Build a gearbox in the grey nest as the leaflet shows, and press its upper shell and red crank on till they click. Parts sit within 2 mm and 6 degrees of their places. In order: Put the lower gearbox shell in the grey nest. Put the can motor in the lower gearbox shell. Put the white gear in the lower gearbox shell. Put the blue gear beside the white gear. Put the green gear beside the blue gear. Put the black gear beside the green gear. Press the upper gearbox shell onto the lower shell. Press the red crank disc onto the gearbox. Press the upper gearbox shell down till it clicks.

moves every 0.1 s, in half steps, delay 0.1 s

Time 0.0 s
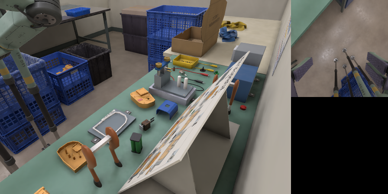C536 R354549344496600494402495482120e423520398

hold
R512506498500498500500
R532514496500496500470
R554526492496490498500
R574534488494486494500
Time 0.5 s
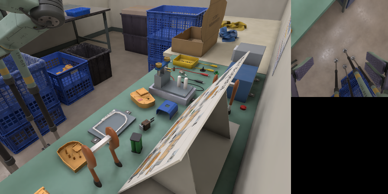C536 R360552343497600493403495478111e426523402

R586538486490482492500
R590540486484480490500e514510582
R592540486482478488500e510506586
R592540486482478486500
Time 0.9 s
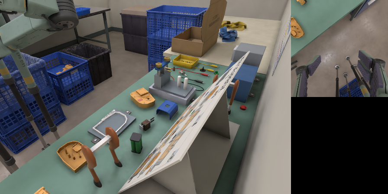C536 R380561340506598483407499464090e429527418

R592540486484478488500
R594542486488476492500
R592540486492476494500
R590540486494476496500
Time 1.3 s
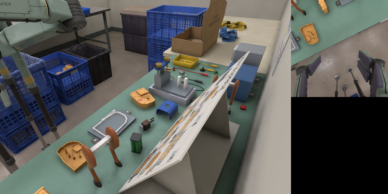C536 R400570337515596477414501448090e431534429

R590540488498476500500
R590542488504476506500
R590542486512476512500e508528488
R588540486516478516500
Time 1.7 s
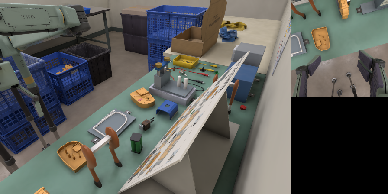C536 R420579334514598483425499433090e432540430

R584540488518480518500
R586542490518480518500
R578546490514482514500
R566548490510486508500
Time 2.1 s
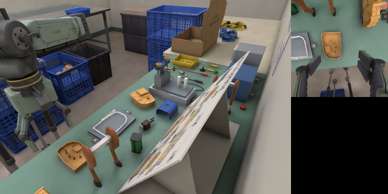C536 R439589332502600497436499423090e434544423

R544544492506488504500
R522538494502492502500
R508524496500496500500
R502508500
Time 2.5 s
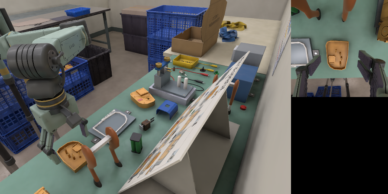C536 R445597331499600500441500419090e434548420

R498500500
hold
hold
hold
R498514510
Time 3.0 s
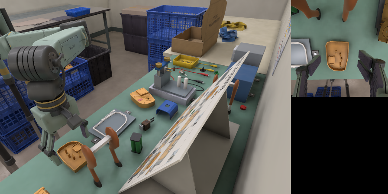C536 R445597331500600500441500419090e434548420

R496528518
R496540514
R498544506
R500538500
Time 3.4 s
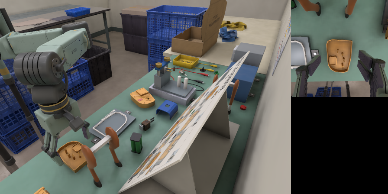C536 R444604334500600500441500419090e434551423

R500528500
R500516500
R500508500
hold
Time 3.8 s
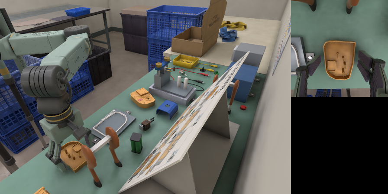C536 R444609333500600500441500419090e435553423

hold
R500500500500500500477
hold
hold
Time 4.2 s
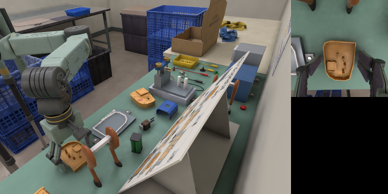C536 R444609333500600500441500419086e435554423

hold
hold
hold
hold
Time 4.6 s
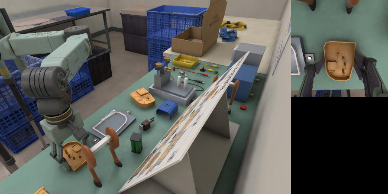C536 R444609333500600500441500419069e435553423

hold
R502482502500506500500
R504464504500512500500
R508458512500522500500
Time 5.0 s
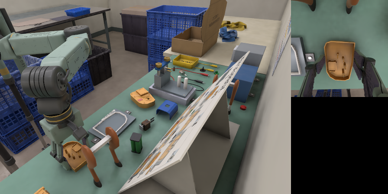C536 R444607334500600500439500421068e434551424

R514466520502532500500
R520476526502538500500
R520482528500538500500
R520488528500538500500
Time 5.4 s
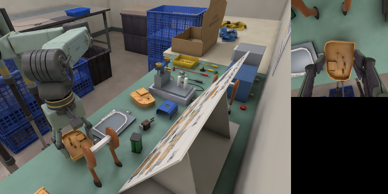C536 R448600338500600500421500438068e434549428

R520492530500538500500e498506526
R518494528500536500500e498508524
R520494528500538500500
R520494526500538500500
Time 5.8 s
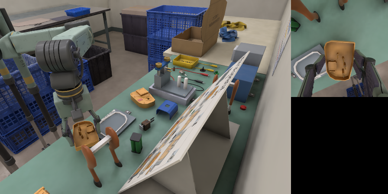C536 R452598345500600500407500463068e433550433

R518496526500538500500
R518496526502538500500
R518496526502538500500
R520494526500538500500
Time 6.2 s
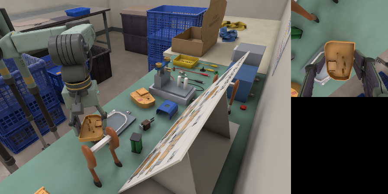C536 R456597351500600500400500492068e433550437

R520494528500538500500
R520496528500538500500
R520498528500538500500
R520500530500536500500
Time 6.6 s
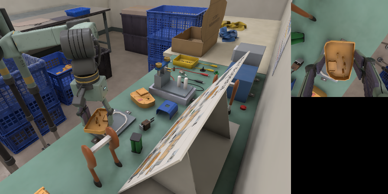C536 R460596357500600500402500521068e432550441

R522502532500536500500e494494522
R520510528500536500500e492486524
R516518524500532500500e494490518
R510522516500524500500
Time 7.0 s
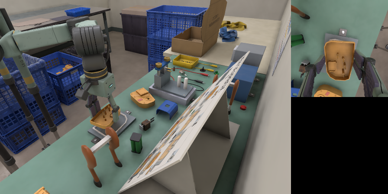C536 R465597363500600500412500547068e430549446

R504520506500516500500
R502510502500508500500
hold
R500500500
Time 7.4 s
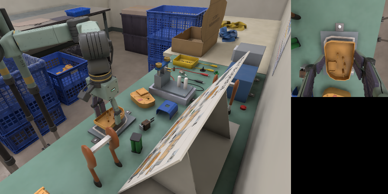C536 R466601365500600500417500556068e430550447

hold
R500502498
R500510496
R498520494500502500500
R498522496
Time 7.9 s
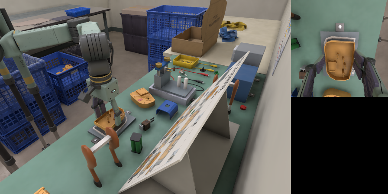C536 R465603364500600500417500556068e430551447

R500518500
R500514500
R500512500
R500508500
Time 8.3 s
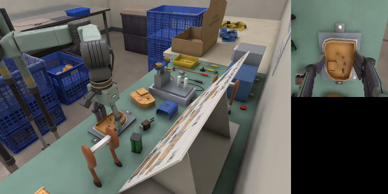C536 R465606364500600500418500557068e431553447

hold
hold
R500504500502500500517
hold
R500502500500500500500
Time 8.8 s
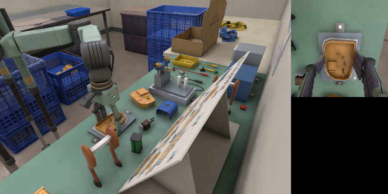C536 R465607364500600501418500557071e431553446

hold
hold
hold
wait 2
R500480500500496500500
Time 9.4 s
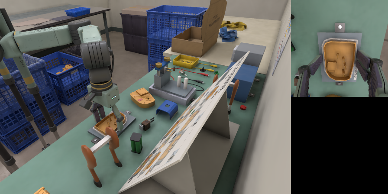C536 R465607364500600500418500557085e431553447

R500458500500492498460
R498450502498480496460
R496452504496470494460
R494458506496466494460
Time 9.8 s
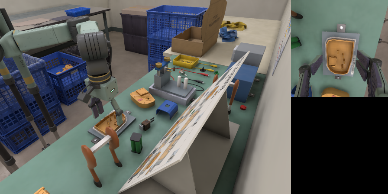C536 R465598364502600499412502547077e430548448

R494458506496462494463
R492462508494462494500
R490466508494464494500
R488468510494464494500
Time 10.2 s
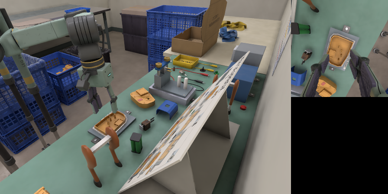C536 R463589366508600497402508520042e428542452

R486470512494464496500
R486472514492464496500
R486474514492464496500
R484474514494462498500
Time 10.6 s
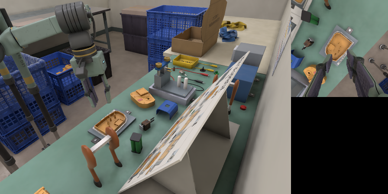C536 R460583368513599494401513492036e425539457

R484476514494464498500e488490522
R482478516492464498500e488494522
R482478518492464498500
R480478518492464498500
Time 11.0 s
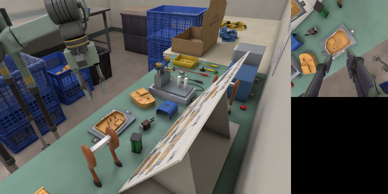C536 R457577372517598493408513464036e422536462

R480480518492464498500
R480480518492464500500
R478480520492464500500
R476478520490462498500
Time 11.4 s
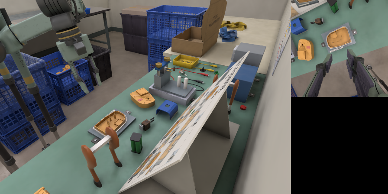C536 R452573376520598492422511439036e417533467

R478480520490464498500
R476478522490464500500
R476478524492464500500
R476476522492466498500
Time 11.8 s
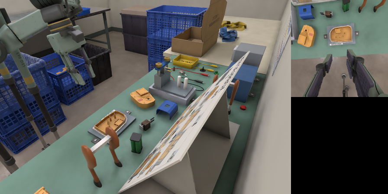C536 R447568380524597490442506419036e412529473

R476478522492470498500
R480482518492478500500
R488488512496486500500
R494496506
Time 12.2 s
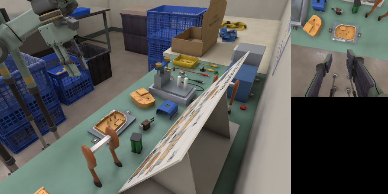C536 R442564385527596490459502409036e407526477

R498498502500498500500
R500500500
hold
hold
B503503502
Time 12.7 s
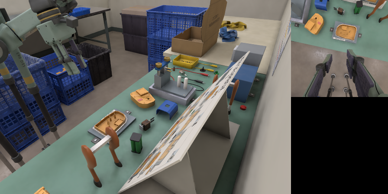C536 R441563385528596490461502408036e407526477

B509508505
B515514508
B521520510
B526524513
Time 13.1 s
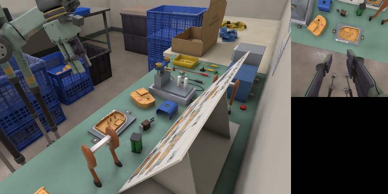C536 R449563389528596491463502407036e414526482

B531529516
B535533518
B539537520
B541540522
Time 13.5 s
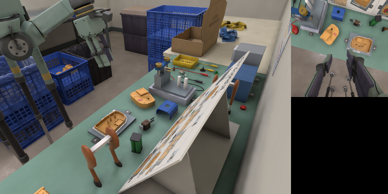C536 R470563402528596492468502405036e432526493

B544542523
B544542524
B545542524
B543541523
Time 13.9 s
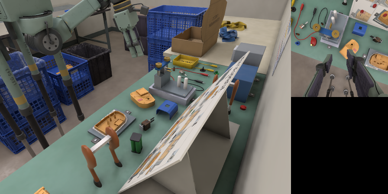C536 R499563422529596494475502403036e455526510

B541540522
B540538521
B538535519
B532531517
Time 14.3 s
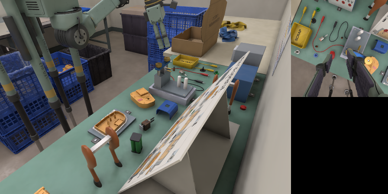C536 R525563442529596496481502402036e474526526

B528527515
B523522512
B519517510
B512511506
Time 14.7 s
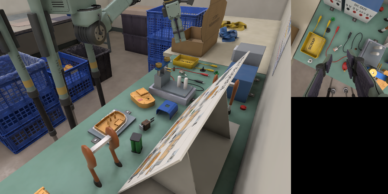C536 R541563456529596497485502401036e485526537

B506506503
hold
hold
hold
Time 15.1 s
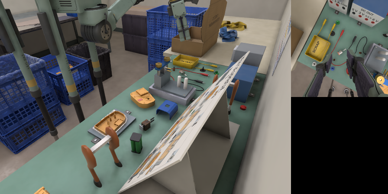C536 R543563459529596498486502401036e487526539

hold
R500504500
R498520500500494500500
R498540498500486500500
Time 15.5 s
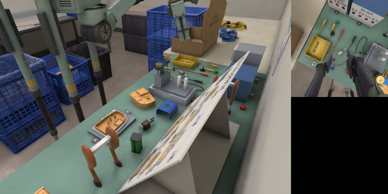C536 R543564459529596498487502401036e487527539

R498556498500478500500
R498564500498472500500
R498566500498470498500
R500566500500470498500
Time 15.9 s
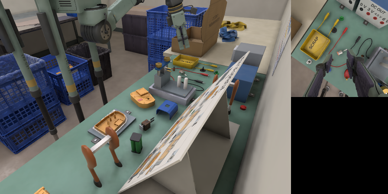C536 R543577459529596503505501400036e488528539

R500566500500468498500
R500564500500468496500
R500562502498472496500
R498560500498476498500
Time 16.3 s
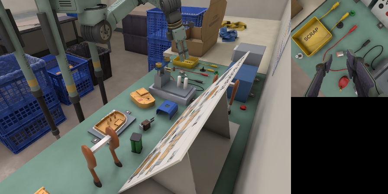C536 R543591459530595510529501404036e492529536

R500548500500482498500
R500536500500488498500
R498520500
R500506500500498500500
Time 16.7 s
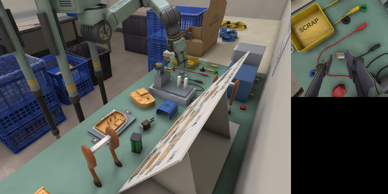C536 R543601459530595513540500408036e495531535

R500500500
hold
R500500500
R504512500
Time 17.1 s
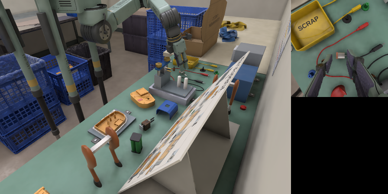C536 R543601459530595513540500409036e495531535

R506524498
R504526498
R502522498
R500516500
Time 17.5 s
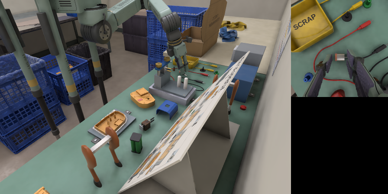C536 R544607458529595513541500409036e497534535

R500508500
hold
hold
R500500500500500500482
hold
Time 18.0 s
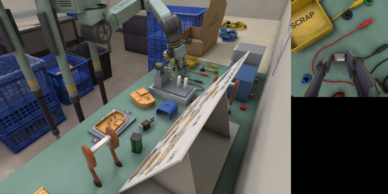C536 R544608458530595513540500409036e497534535

hold
hold
hold
hold
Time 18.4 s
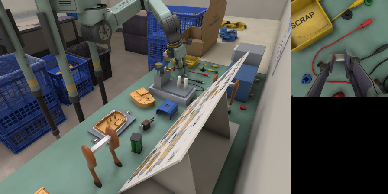C536 R544608458530595513540500409024e497534535

hold
hold
R500476500500502500500
R498450500500504500500
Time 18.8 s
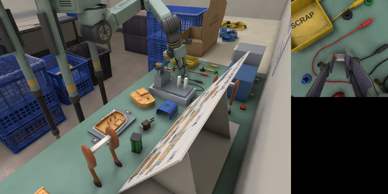C536 R544607458530595513540500408024e496533535

R498424496500508500500e484476504
R498408492500512500500
R494402486500514500500
R488400476500514500500e494466490
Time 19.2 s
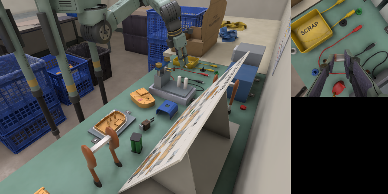C536 R543589457531595511533500406024e492527535

R482404460500516500500e520492480
R478408446500518500500e532492470
R472430432502518500500e534474456
R464446418500520500500e536466444
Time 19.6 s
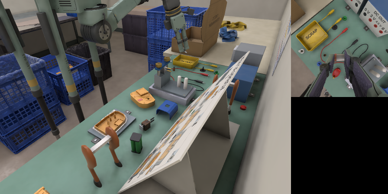C536 R539569448532594507521499402024e497522529

R458468408500520500500
R456484404500520500500e544476430
R454496404500522500500e560506424
R450500404498522502500e558510420
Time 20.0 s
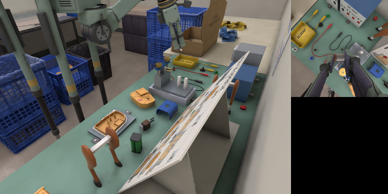C536 R530563427533594503506501400024e508518513

R444504406498522502500e544494418
R440502412500522500500e532486418
R434502412500522500500e542508408
R430502416498522500500e536512406
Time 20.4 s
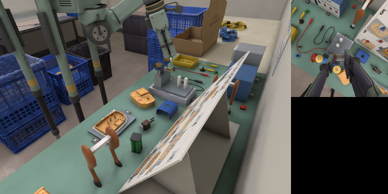C536 R517563407533594497489501401024e517518493

R428502422498522500500e518494412
R424502426500522500500e510488412
R418502426500522500500e516508398
R416506430498520502500e512514398
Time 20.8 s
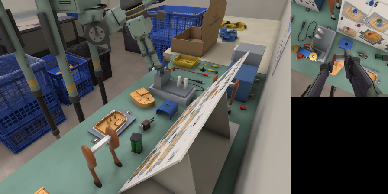C536 R501563389532594492473501404024e521517472

R416514434498520502500e498500406
R418524438500520500500e490494412
R424544444500520500500e490508414
R434562450498518500500e502546412
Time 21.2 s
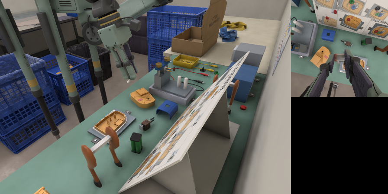C536 R482568375530594487458501409024e520517451

R448582460498518502500e508562428
R464592472498516502500e506552452
R478590484498514500500e508542472
R488580492500512500500
